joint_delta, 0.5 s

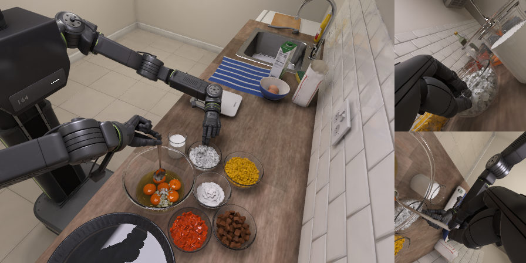R joints 92 40 -85 92 -55 48 54, 583 -25 222, 70 54 -46, -69 66 -28, 0, tips 13 33 105, 21 43 105, 5 42 103, -9 36 47, -18 35 43. L joints 56 30 -40 44 123 -68 -86, 657 180 47, 22 -57 -79, -26 74 -61, 1, tips 13 -33 104, 19 -46 106, 5 -46 105, -9 -36 47, -18 -35 43. Torso joints 744. Camera 798 -341 664, -22 65 -73, 90 42 10

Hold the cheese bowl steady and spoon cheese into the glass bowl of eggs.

R462496545430585543459500t503519492i496489495m500494496r500499500l500500500 L499501501501501500500499t501491497i499507497m499505498r500501500l500500500
